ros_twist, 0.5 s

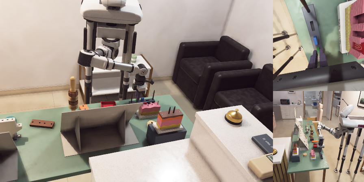R 516 202 51, 0 0 -100, 96 26 0, 8. Base. Camera 1952 -63 1061, -82 14 -55, 9 99 12

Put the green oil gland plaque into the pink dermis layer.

twist: {linear: {x: 0.002, y: 0.002, z: 0.043}, angular: {x: 0.00, y: 0.00, z: 0.00}}
gripper: {position: 0.000}
cmd_vel: {linear: {x: 0.000, y: 0.000}, angular: {z: 0.000}}
